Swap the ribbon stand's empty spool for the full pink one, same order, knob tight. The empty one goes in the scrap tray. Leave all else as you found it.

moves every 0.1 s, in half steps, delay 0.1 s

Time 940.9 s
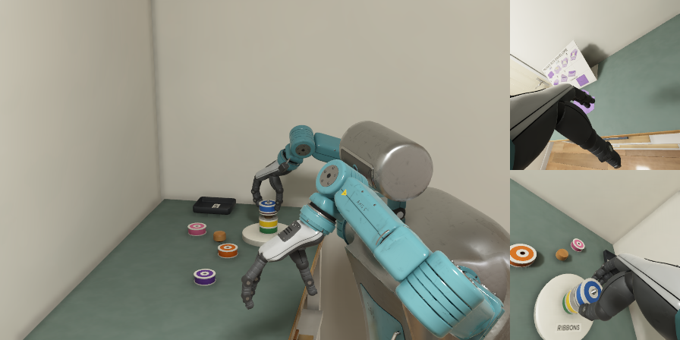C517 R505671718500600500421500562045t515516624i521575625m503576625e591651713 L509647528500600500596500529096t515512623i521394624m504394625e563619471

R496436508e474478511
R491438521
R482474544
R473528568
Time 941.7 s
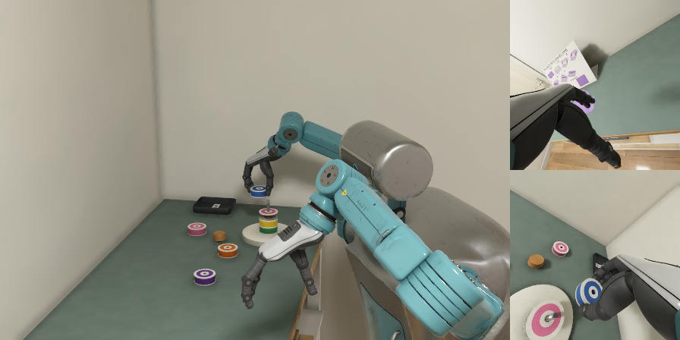C517 R496672738500600500421501562045t515516624i521575625m503576625e583651716 L509647528500600500596500529096t515512623i521394624m504394625e563618471

R473580568e479516508
R483572542e492510503
R492562520
R497550507
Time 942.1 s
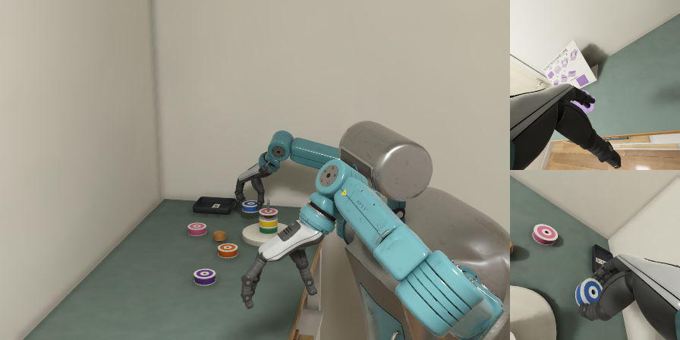C517 R492688750500600500421501562045t515516624i521575625m503576625e580653717 L509647528500600500596500529096t515512623i521394624m504394625e563618471

R500536500
R502520499
hold
R500502500
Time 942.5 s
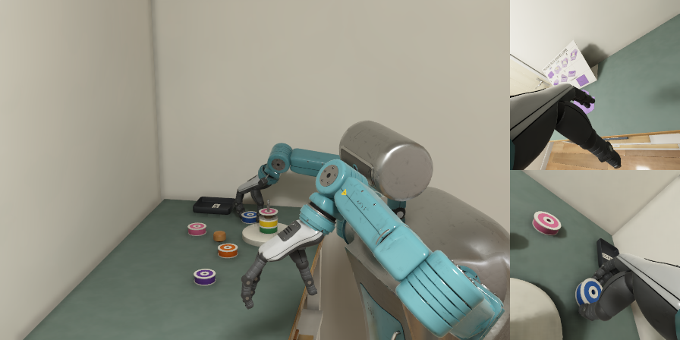C517 R491694750500600500421500562045t515516624i521575625m503576625e581654717 L509647528500600500596500529096t515512623i521394624m504394625e563618471

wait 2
R500500500t500510499i500493499m501496499
Rt500503500i500498500m500499500
Rt500499500i500501500m500501500
Rt500499500i500502500
R500500500t500498500i500502500m500502500
R500496500t500498500i500502500m500503500
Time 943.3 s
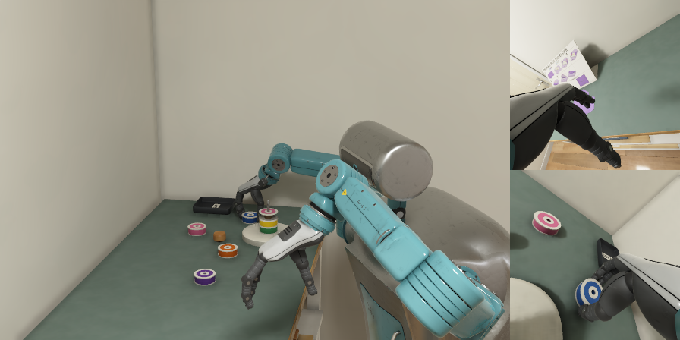C517 R491694750500600500421500562049t515513624i521577626m503578626e581654717 L509647528500600500596500529096t515512623i521394624m504394625e563618471

R500482500t500495500i500507500m500506500
R500464497t500490500i500512500m500511500
R507440483t500490500i500512500m500511500
R517424461
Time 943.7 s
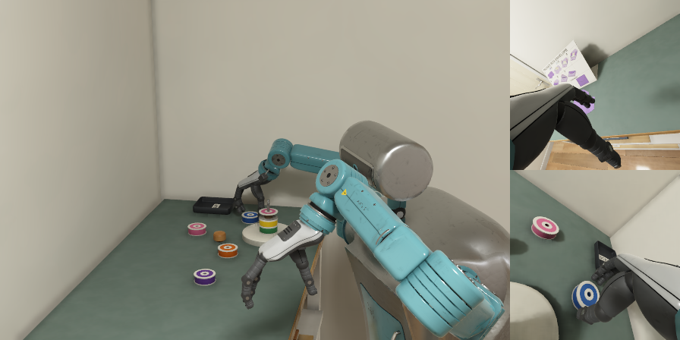C517 R492687749500600500421500562067t514505625i521588626m503588626e581652717 L509647528500600500596500529096t515512623i521394624m504394625e563618471

R527420434m501504500e523484491
R535422414t501499500e528486488
R541422405e528484488
R541428402e521478488
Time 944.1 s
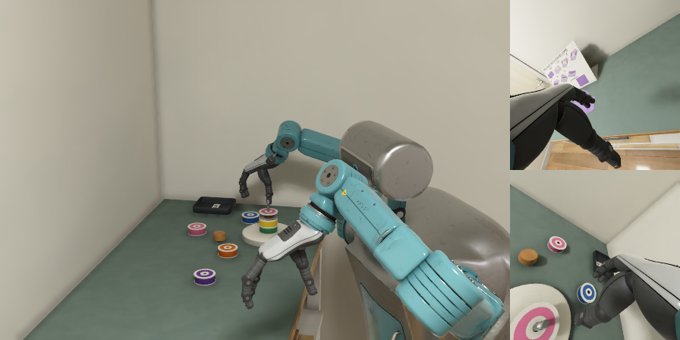C517 R499670733500600501421499562074t515502624i521591626m504592626e586649714 L509647528500600500596500529096t515512623i521394624m504394625e563619471

R536456413e522488489
R530492428e514512495
R516524457497500500500e507534500
R506542484e507536500
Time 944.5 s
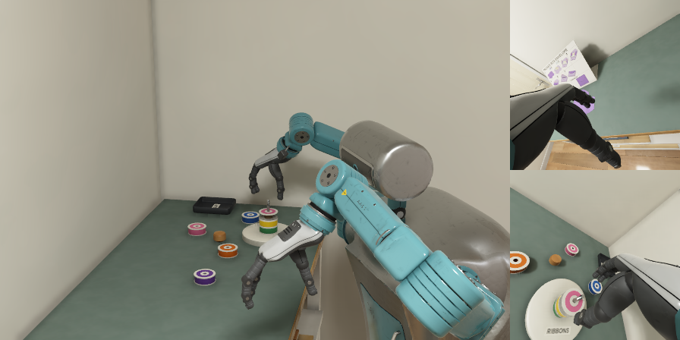C517 R505667718500600501421499562074t515502625i521591626m504592626e590650713 L509647528500600500596500529096t515512623i521394624m504394625e563618471

R500534497
R500516500
hold
hold
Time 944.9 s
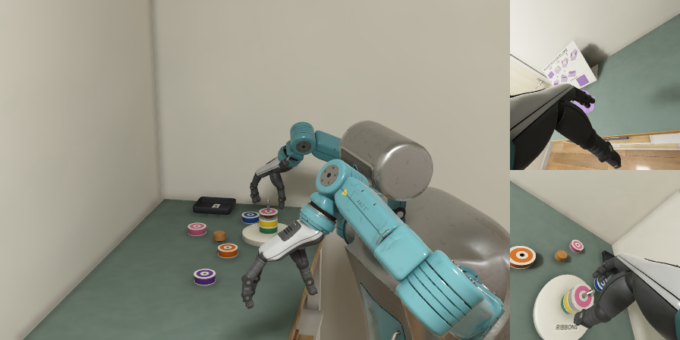C517 R505671718500600500421500562074t515502625i521591626m504592626e591653713 L509647528500600500596500529096t515512623i521394624m504394625e563618471

hold
R500504500t500505500i500496500m500495500
R499510498
R499520498i500496500
R499526498t500504500i500496500m500495500
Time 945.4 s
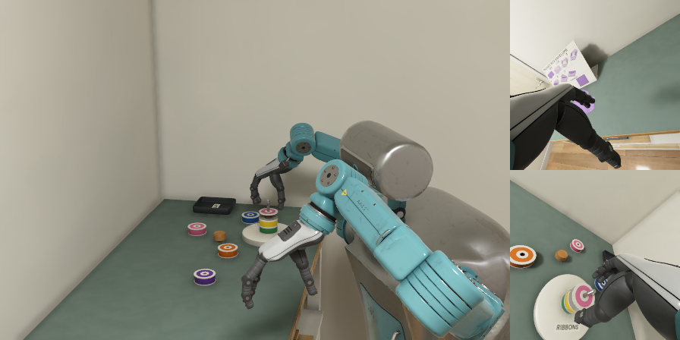C517 R505673718500600500421500562067t515506625i521588626m504588626e591653713 L509647528500600500596500529096t515512623i521394624m504394625e563618471

R499528498t500504500i500496500m500495500
R499526498t500504500i500496500m500495500
R500520500t500504500i500496500m500495500
R501514502t500504500i500495500m500495500
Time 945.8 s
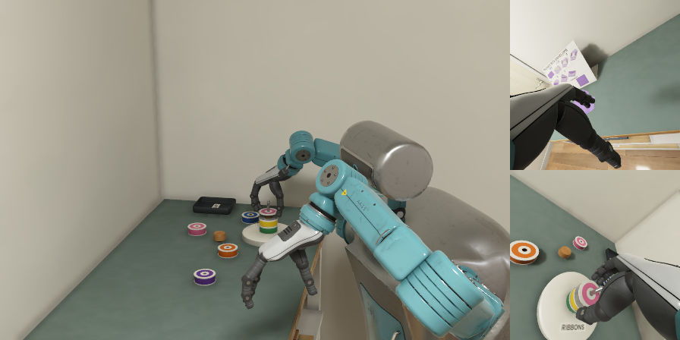C517 R505678717500600500421500562058t516510625i521583626m504582626e593655712 L509647528500600500596500529096t515512623i521394624m504394625e563618471

R500508500t500504500i500495500m500495500
R500504500t500504500i500495500m500494500
R500502500t500504500i500495500m500494500
Rt500504500i500494500m500494500
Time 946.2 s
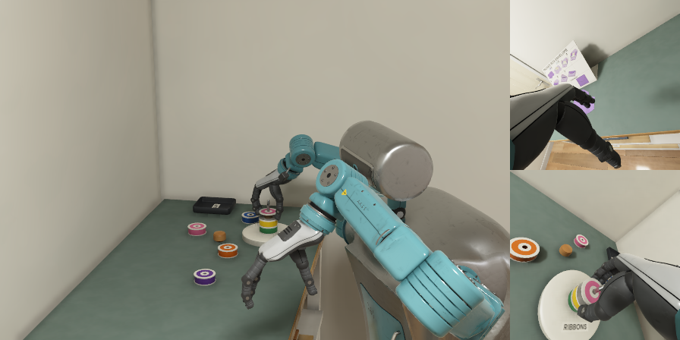C517 R505680717500600500421500562047t516514625i521577626m504576626e593655712 L509647528500600500596500529096t515512623i521394624m504394625e563618471

Rt500504500i500494500m500494500
Rt500504500i500494500m500499500
Rt500501500i500499500m500498499
Rt500505499i500497499m500497498
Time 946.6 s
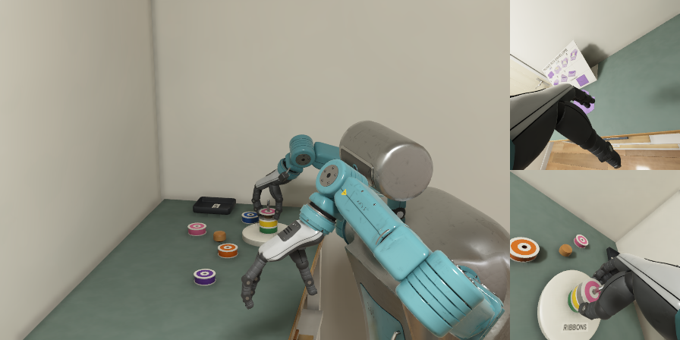C517 R505680718500600500421500562040t515517625i521572626m504573626e593655712 L509647528500600500596500529096t515512623i521394624m504394625e563618471

Rt500510498i500494498m500495498
Rt501513498i500491498m500493498
hold
R502490499m500492498
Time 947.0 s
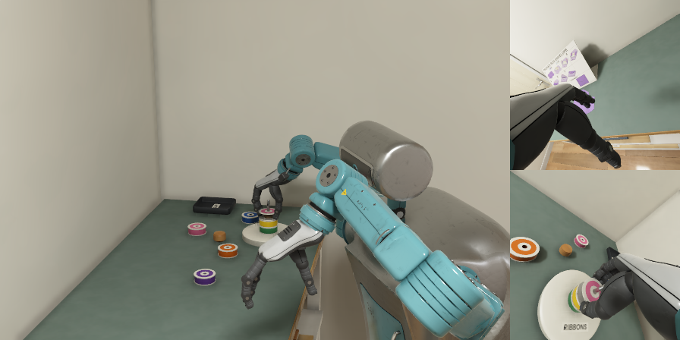C517 R505680718500600500421500562037t515520624i521571625m504573625e593655712 L509647528500600500596500529096t515512623i521394624m504394625e563618471

R502474499
R500456500e486490508
R500440500i499492498e478486511
R500432497e474478511
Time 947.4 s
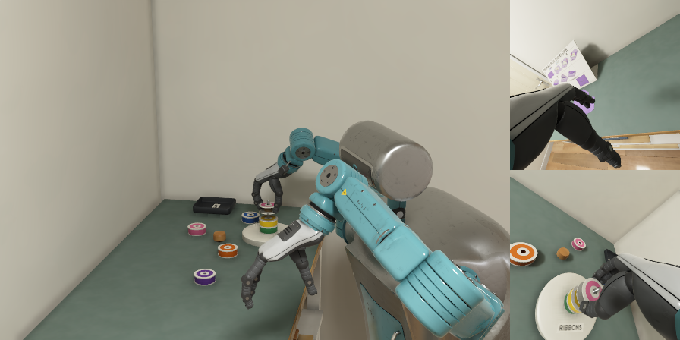C517 R505672718500600500421500562036t516520624i521571625m504573626e590653713 L509647528500600500596500529096t515512623i521394624m504394625e563619471

R500428497e475472510
R491436511e471472511
R474450536e460478513
R454480560500498500500
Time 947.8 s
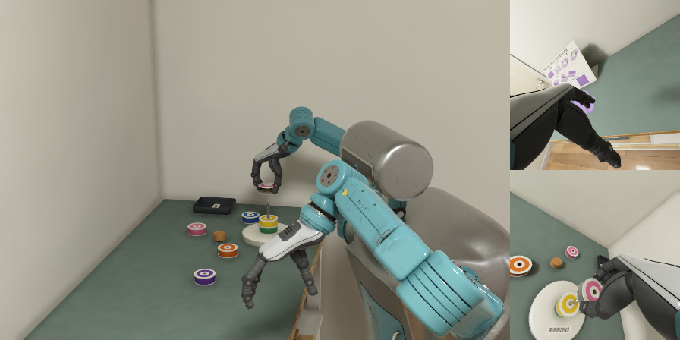C517 R503659720500600500421500562036t516520624i521570625m504572625e584648715 L509647528500600500596500529096t515512623i521394624m504394625e563618471

R441518579500496500500t499511498i500493499
R434544591
R431554596503496500500
R429556594503496500500
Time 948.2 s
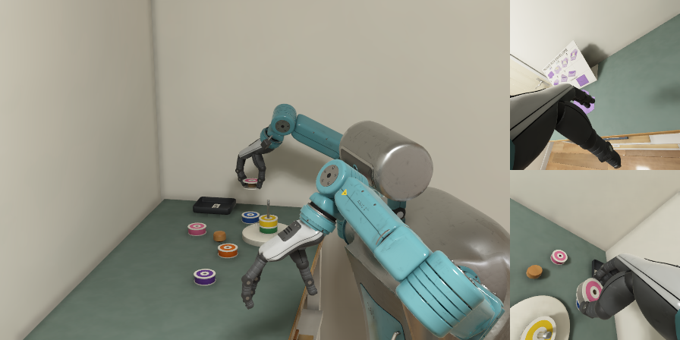C517 R489665738500600499420501560036t515519624i521570625m504572625e574648718 L509647528500600500596500529096t515512623i521394624m504394625e563619471

R429556594501496502500
R431554596501496502500
R431554596
R433552592503498500500
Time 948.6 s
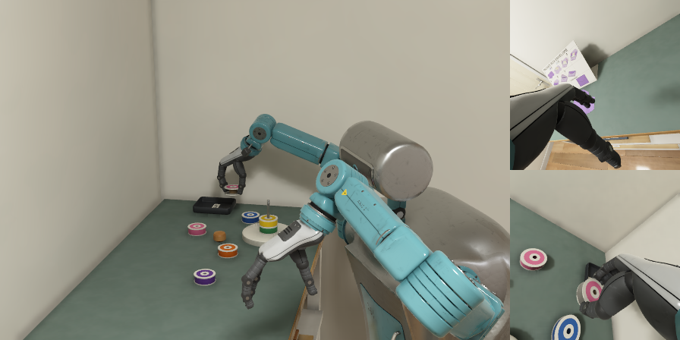C517 R475676757500600498418501557036t515519624i521569625m504572625e559649720 L509647528500600500596500529096t515512623i521394624m504394625e563619471

R437548584504498502500
R448540569504498502500
R463528551503498500500
R477518533503498500500
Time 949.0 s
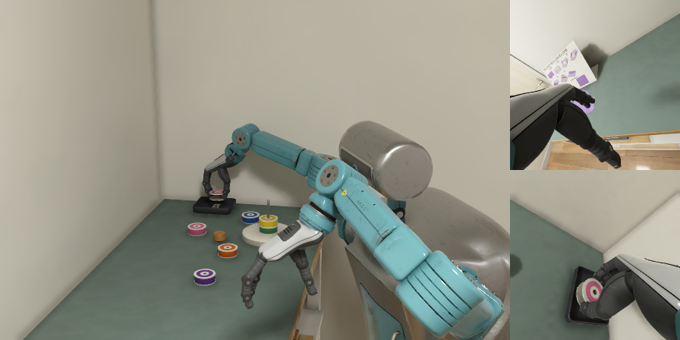C517 R464684772500600499417501556036t515519624i521569625m504572625e541652719 L509647528500600500596500529096t515512623i521394624m504394625e563619471

R488508518
R496502508
R498500501
hold
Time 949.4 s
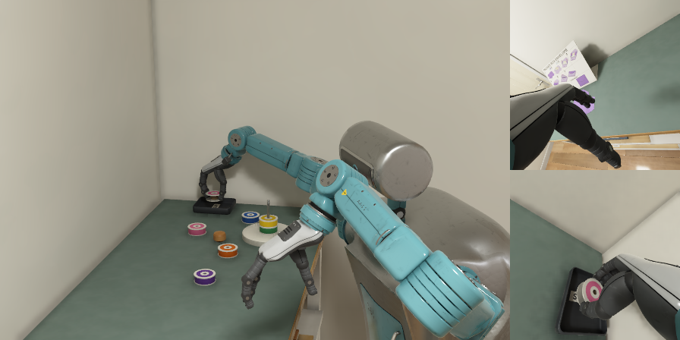C517 R462685774500600500417500555036t515519624i521569625m504572625e538652718 L509647528500600500596500529096t515512623i521394624m504394625e563619471

hold
hold
R500514500503500500500
R497528500
R500536500503500500500
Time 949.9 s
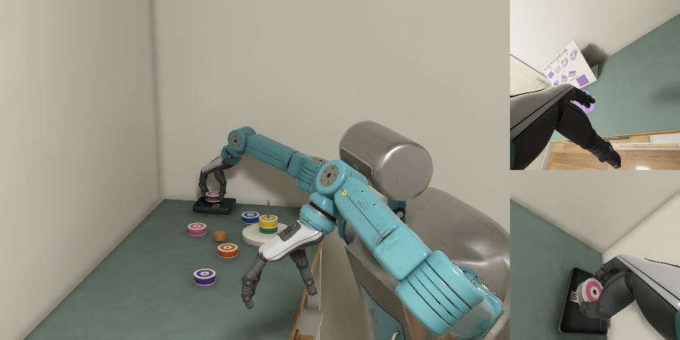C517 R462687774500600501417499555036t515519624i521569625m504572625e539653718 L509647528500600500596500529096t515512623i521394624m504394625e563619471

R499536498
R500526500
R500512500
hold
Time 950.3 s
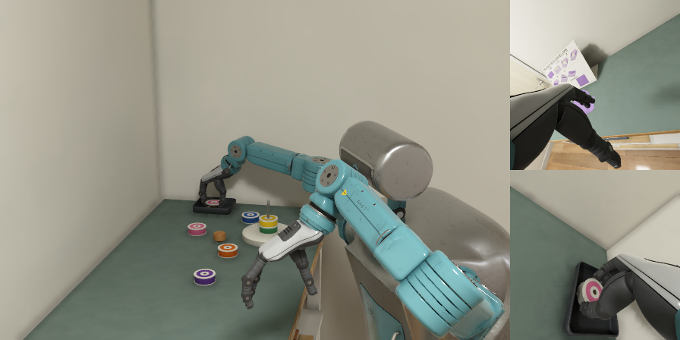C517 R462693774499600502417498555036t515519624i521569625m504572625e541653719 L509647528500600500596500529096t515512623i521394624m504394625e563619471

hold
Rt501509499i500496500m500495499
R500500500t500503500i500498500m500498500
Rt500499500i500501500m500501500
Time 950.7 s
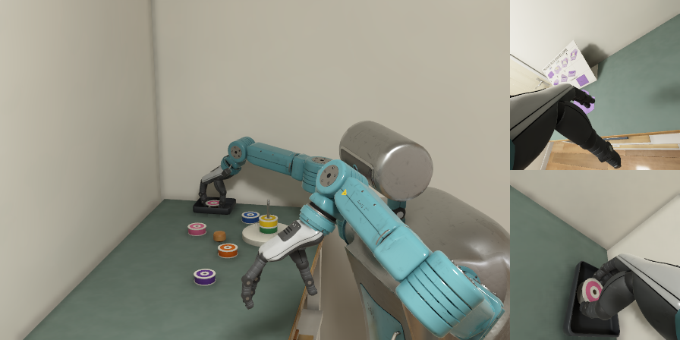C517 R462693774500600502417499555037t515519624i521570625m504572626e541653719 L509647528500600500596500529096t515512623i521394624m504394625e563619471

Rt500499500
Rt500498500i500502500m500503500
Rt500498500i500502500m500503500
Rt500494500i500507500m500507500
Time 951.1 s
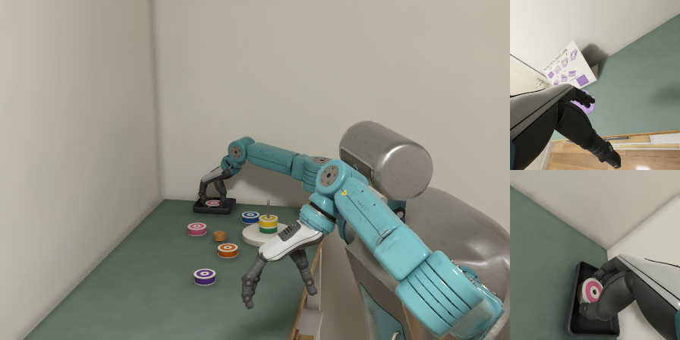C517 R462693774500600502417499555042t515517624i521573625m504575626e541653719 L509647528500600500596500529096t515512623i521394624m504394625e563619471

Rt500488500i500515500m500511500
Rt500480500i500518500m500515500
R500496500t500483499i500513500
R500480500t500493500
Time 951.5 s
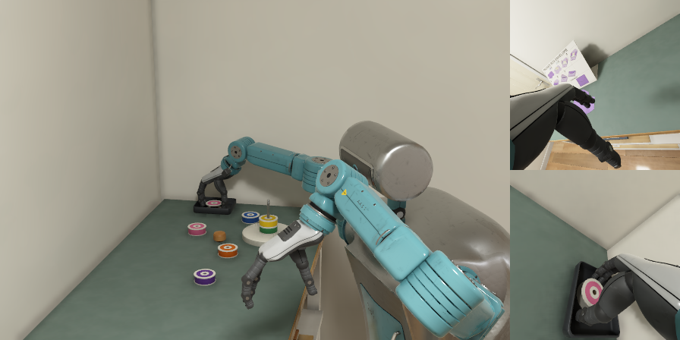C517 R462693774500600502417499555075t515500624i521590625m504589626e541653719 L509647528500600500596500529096t515512623i521394624m504394625e563619471

R499460498t500502500
R497436490
R494424475t500504500
R487448436500504500500e513500505
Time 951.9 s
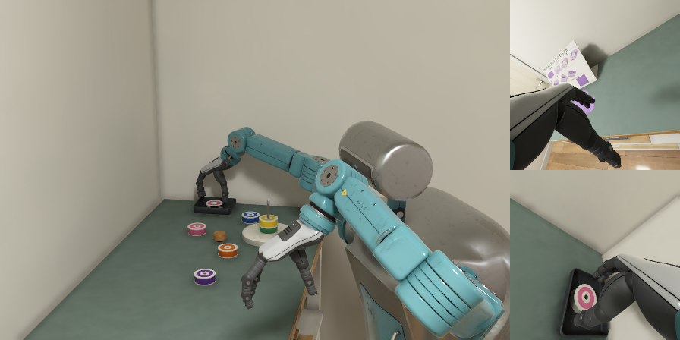C517 R462681772499600502417498555075t515501624i521591625m504591626e540652718 L509647528500600500596500529096t515512623i521394624m504394625e563619471

R480486396499506498500
R477516374497506500500
R476526370497504500500
R475528375497504500500
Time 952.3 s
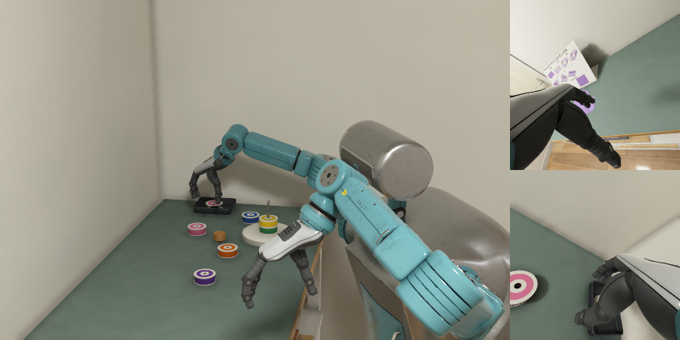C517 R457682748500600502419499559073t515503624i521591625m504591626e547651720 L509647528500600500596500529096t515512623i521394624m504394625e563618471

R479524387497504500500
R482520412
R488514438497502500500
R494508467
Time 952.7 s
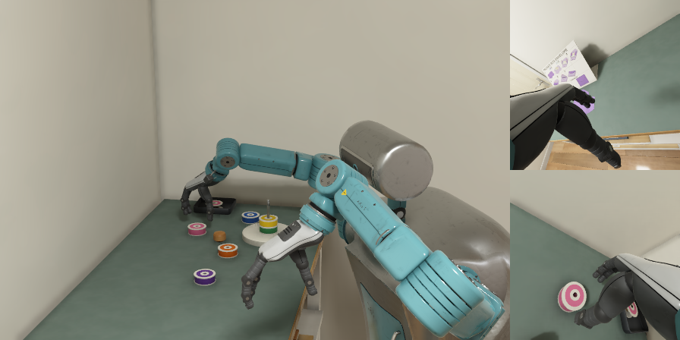C517 R454686729500600501421499561073t515503624i521591625m504591626e545651720 L509647528500600500596500529096t515512623i521394624m504394625e563618471

R498502487
hold
hold
hold
R499506498t500506500i500495500m500495500
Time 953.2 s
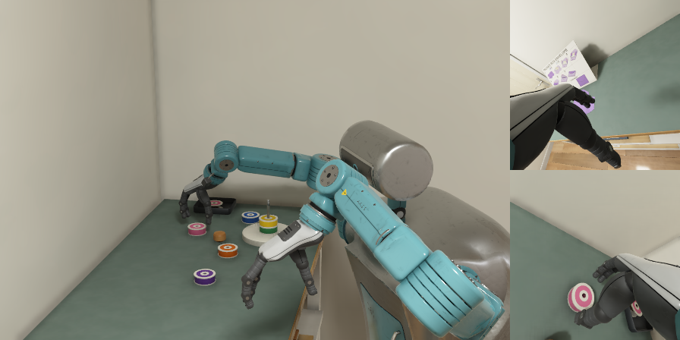C517 R453686727500600500421500561073t515503624i521591625m504591626e545651720 L509647528500600500596500529096t515512623i521394624m504394625e563618471

R498510497
R497518500i500495500
R497524500t500505500i500495500m500495500
R500528500t500505500i500495500m500495500
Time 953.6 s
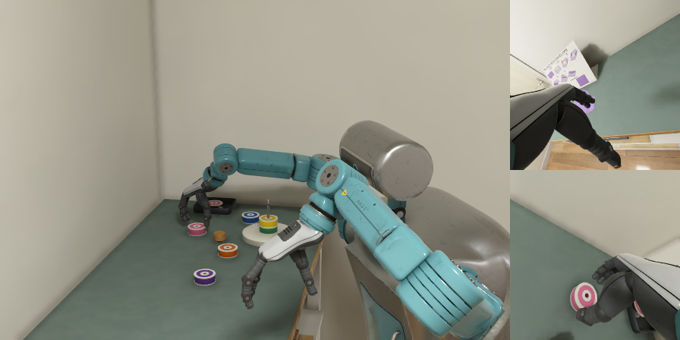C517 R453689727500600500421500561062t515509624i521586625m504586626e545651720 L509647528500600500596500529096t515512623i521394624m504394625e563618471

R500524500t500505500i500495500m500495500
R501520502t500504500i500495500m500495500
R500514500t500504500i500495500m500495500
R500508500t500504500i500495500m500494500
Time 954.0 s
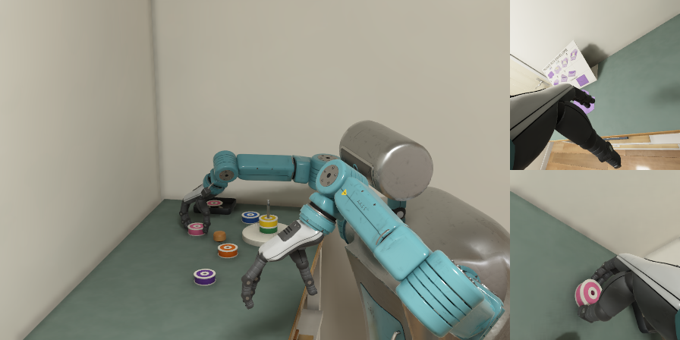C517 R453694727500600500421500561050t515514624i521579625m504579626e545651720 L509647528500600500596500529096t515512623i521394624m504394625e563618471

R500504500t500504500i500495500m500494500
Rt500499500i500495500m500500499
Rt500501500i500499500m500499499
Rt500506499i500498499m500498499
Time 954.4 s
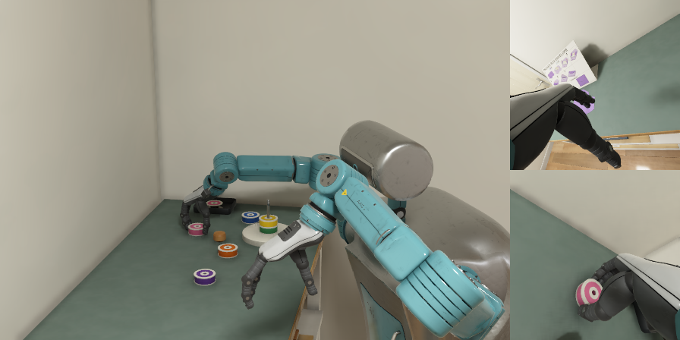C517 R453694727500600500421500561048t515513624i521575626m504577625e545651720 L509647528500600500596500529096t515512623i521394624m504394625e563618471

Rt501513499i500495499m500495499
Rt501515498i500493499m500495499
Rm500495499
Ri500491499m500494499
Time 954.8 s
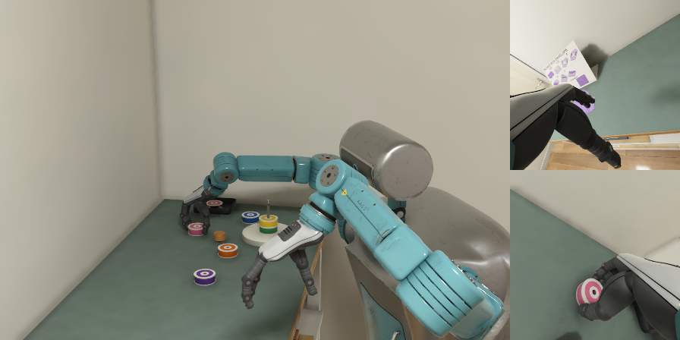C517 R453694727500600500421500561045t515516624i521576625m504577625e545651720 L509647528500600500596500529096t515512623i521394624m504394625e563618471

R500492500
R500476500
R515458497i500492499
R541444493e532498504
R571436486e555496505
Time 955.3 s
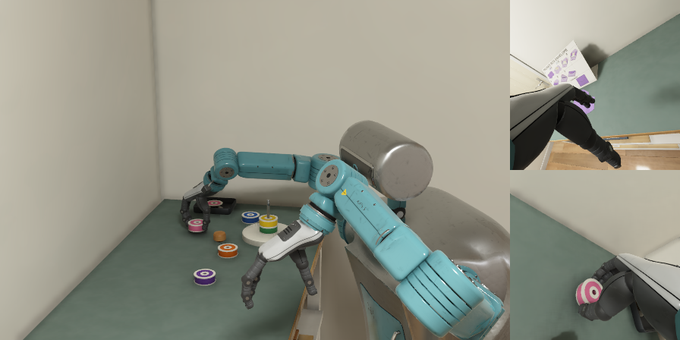C517 R455688726500600500421500561045t515516624i521575625m504576625e548651720 L509647528500600500596500529096t515512623i521394624m504394625e563618471

R593436483
R605436482
R608436480499502498500
R610436479e579500491
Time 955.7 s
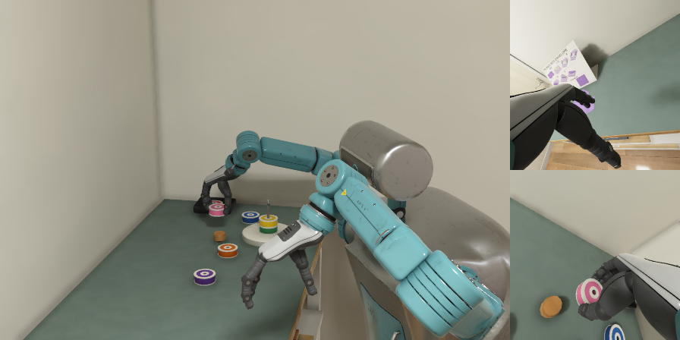C517 R474675723500600501421499561045t515516624i521575625m504576625e565649720 L509647528500600500596500529096t515512623i521394624m504394625e563618471

R610436479e574504487
R607440481e570504485
R601448483e562504483
R577474484
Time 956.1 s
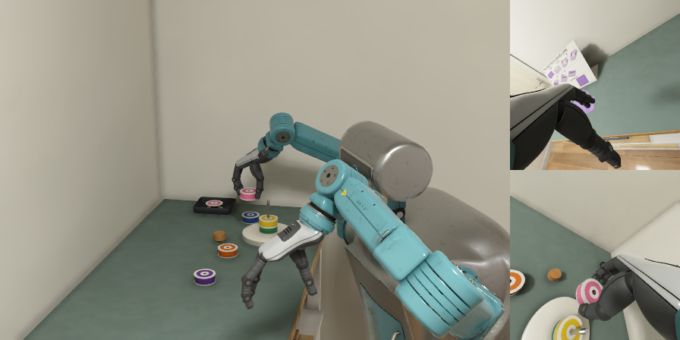C517 R497662719500600501421499562045t515516624i521575625m504576625e580650717 L509647528500600500596500529096t515512623i521394624m504394625e563618471

R540514491
R512532496
R501522502
R500508500
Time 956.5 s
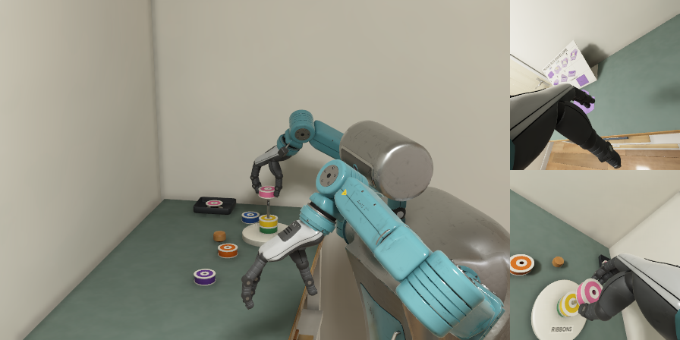C517 R505664717500600500421500562045t515516624i521575625m504576625e586652715 L509647528500600500596500529096t515512623i521394624m504394625e563618471

R500502500
hold
hold
R498506501
R500514503
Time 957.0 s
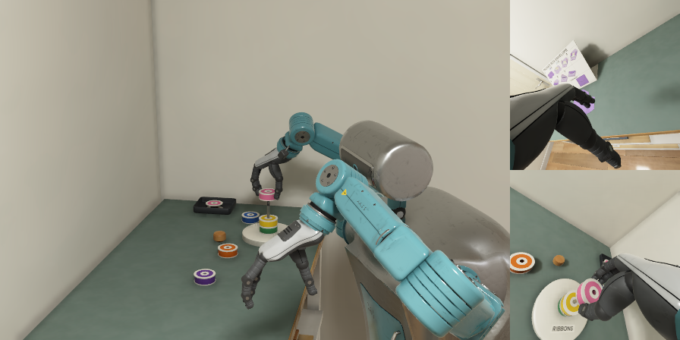C517 R505665717500600500421500561045t515516624i521575625m504576625e586653715 L509647528500600500596500529096t515512623i521394624m504394625e563618471

R500522503
R500528500
R500542500
R500554500e519522492
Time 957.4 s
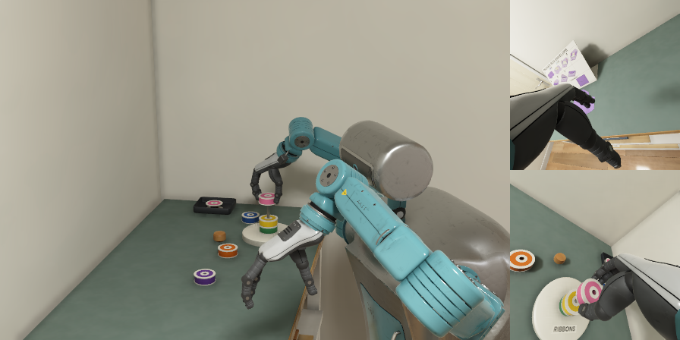C517 R504670718500600500421500561045t515516624i521575625m504576625e589655714 L509647528500600500596500529096t515512623i521394624m504394625e563618471

R500552500e514522492
R500540500e508516494
R500522500
hold
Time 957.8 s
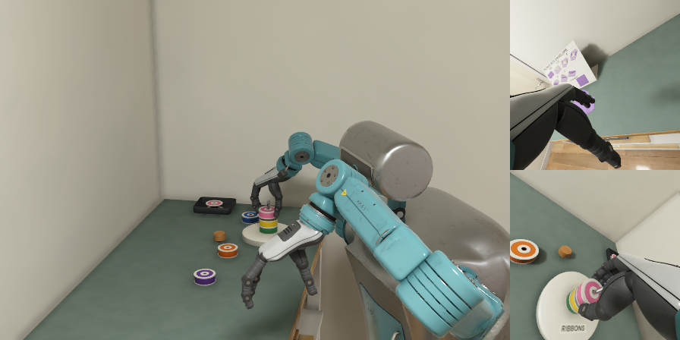C517 R504679718500600500421500562045t515516624i521575625m504576625e591658713 L509647528500600500596500529096t515512623i521394624m504394625e563618471

R500502500
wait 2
Rt500507499i500496499m500497499
R500500500t499500500i500499500m500499500
Rt500499500i500501500m500501500
Rt500499500i500502500m500502500
Rt500498500i500503500m500503500
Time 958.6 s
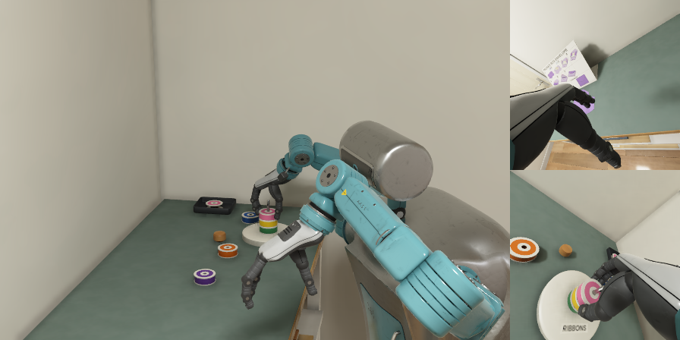C517 R504680718500600500421500561049t515513624i521577625m504578625e591658713 L509647528500600500596500529096t515512623i521394624m504394625e563618471

R500496500t500498500i500503500m500503500
R500482500t500492500i500509500m500508500
R500462500t500489500i500513500m500512500
R498436501t500491500
R496422508
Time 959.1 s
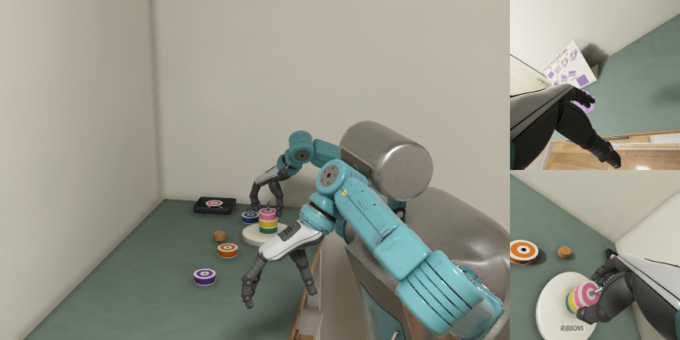C517 R504674718500600500421500561067t515505624i521588626m504588625e589655714 L509647528500600500596500529096t515512623i521394624m504394625e563618471

R485446540e468482513
R472488574e469498512
R462534595e477508509
R463562600e485514506
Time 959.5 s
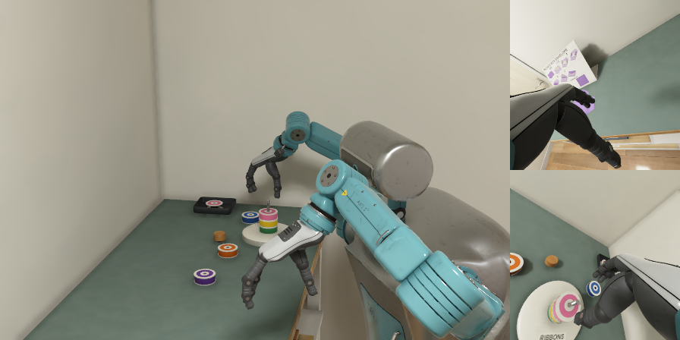C517 R500666728501600499421501561074t515502624i521591625m504591625e583653716 L509647528500600500596500529096t515512623i521394624m504394625e563618471

R463572597e485518506
R468568589e479516508
R476560563e486514505
R487550536e494512502
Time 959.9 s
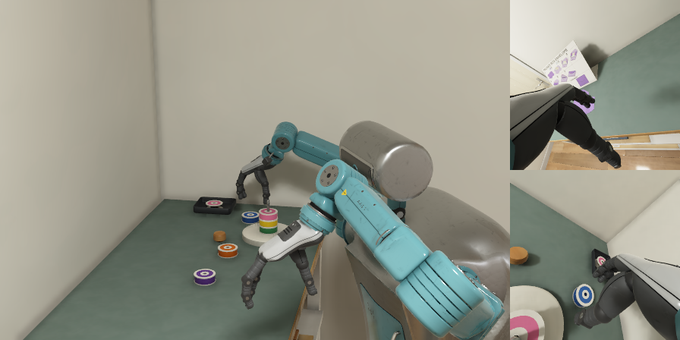C517 R493680747501600499421501561074t515502624i521591625m504591625e579656718 L509647528500600500596500529096t515512623i521394624m504394625e563618471

R493532515
R498516504
hold
hold
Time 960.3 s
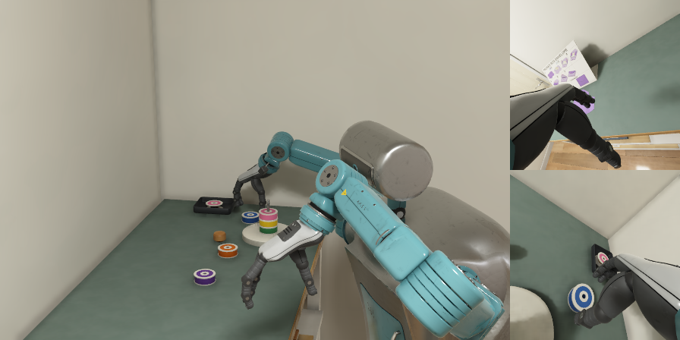C517 R492686750500600500421500561074t515502624i521591625m504591625e579657718 L509647528500600500596500529096t515512623i521394624m504394625e563618471

R500500500
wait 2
R500504500t500506500i500495500m500495500
R498510501
R497518500t500506500i500495500m500495500
